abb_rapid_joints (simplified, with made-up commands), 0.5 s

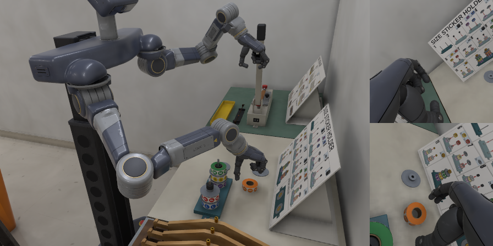R joints 33 65 -85 86 61 -56 6, 543 -40 80, -1 0 -100, 70 71 0, 76, tips 15 1 124, 24 92 125, 7 93 125, -10 40 66, -21 40 59. L joints 53 92 -49 97 74 -100 30, 505 250 370, 0 0 -100, -99 11 0, 23, tips 17 -21 107, 17 -74 108, 6 -43 74, -10 -40 66, -22 -39 59. Torso joints 589. Base. Camera 637 -874 697, -32 83 -45, 94 34 -5
T_ROB_R: MoveAbsJ [33.1,65.5,-84.5,85.8,61.5,-56.5,6.4], v10, fine, tool0;
T_ROB_R: g_MoveTo 76.5;
T_ROB_R: Set_thumb [15.0,0.8,124.4];
T_ROB_R: Set_index [24.1,92.1,125.5];
T_ROB_R: Set_middle [6.5,92.6,125.4];
T_ROB_R: Set_ring [-9.6,40.3,65.7];
T_ROB_R: Set_little [-21.5,39.6,59.3];
T_ROB_L: MoveAbsJ [53.1,91.8,-49.0,96.9,74.4,-99.7,30.3], v10, fine, tool0;
T_ROB_L: g_MoveTo 23.0;
T_ROB_L: Set_thumb [16.8,-20.5,106.5];
T_ROB_L: Set_index [16.6,-73.6,107.8];
T_ROB_L: Set_middle [6.3,-43.5,74.1];
T_ROB_L: Set_ring [-9.6,-40.3,65.8];
T_ROB_L: Set_little [-21.5,-39.1,59.4];
Set_torso [589.0];
Set_base [0.0,0.0,0.0];

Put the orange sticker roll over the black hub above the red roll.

T_ROB_R: MoveAbsJ [29.7,62.8,-86.1,82.1,56.9,-53.0,9.4], v80, fine, tool0;
T_ROB_R: Set_thumb [14.9,0.3,124.4];
T_ROB_R: Set_index [24.1,92.2,125.5];
T_ROB_R: Set_middle [6.5,92.7,125.4];
T_ROB_R: Set_ring [-9.6,40.1,64.9];
T_ROB_R: Set_little [-21.5,38.6,59.2];
T_ROB_L: MoveAbsJ [53.2,91.7,-49.0,96.9,74.3,-99.7,30.3], v10, fine, tool0;
T_ROB_L: g_MoveTo 23.1;
T_ROB_L: Set_index [16.5,-74.3,107.5];
T_ROB_L: Set_middle [6.3,-43.5,73.8];
T_ROB_L: Set_ring [-9.7,-40.5,65.1];
T_ROB_L: Set_little [-21.1,-39.1,58.8];
Set_base [-0.2,0.2,0.0];
